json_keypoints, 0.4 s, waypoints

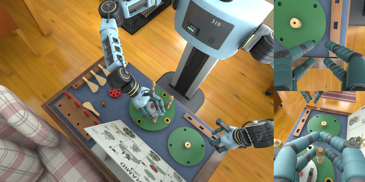R 473 81 182, -20 79 -57, 97 26 1, 0, tips 19 -6 131, 19 7 130, -19 17 131, -19 -13 132. L 378 324 114, 5 -24 -97, -100 0 -5, 17, tips 19 17 131, 19 -17 131, -19 -16 131, -19 16 131. Base. Camera 727 169 884, -34 -28 -90, -68 73 3
{"right": {"points": [497.7, -14.2, 250.9, 463.7, 78.5, 182.0, 483.0, 83.7, 182.2], "thumb": [18.5, -5.8, 130.6], "index": [18.6, 7.3, 130.2], "middle": [-18.6, 16.9, 131.4], "ring": [-18.6, -12.7, 131.6]}, "left": {"points": [372.2, 352.3, 230.0, 359.4, 323.8, 112.6, 396.9, 323.9, 114.5], "thumb": [18.6, 17.0, 130.8], "index": [18.6, -16.7, 130.5], "middle": [-18.6, -16.1, 130.7], "ring": [-18.6, 16.1, 130.8]}, "base": [0.0, 0.0, 0.000]}

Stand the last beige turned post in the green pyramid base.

{"right": {"points": [497.7, -14.9, 243.8, 463.8, 77.8, 174.8, 483.1, 82.9, 175.1], "thumb": [18.5, -3.9, 130.1], "index": [18.6, 3.7, 129.5], "middle": [-18.6, 10.4, 129.7], "ring": [-18.6, -5.6, 129.2]}, "left": {"points": [372.2, 352.1, 230.0, 359.6, 323.8, 112.6, 396.7, 323.9, 114.5], "index": [18.6, -16.6, 130.6], "middle": [-18.6, -16.2, 130.5], "ring": [-18.6, 16.5, 130.6]}, "base": [0.0, -0.1, 0.000]}
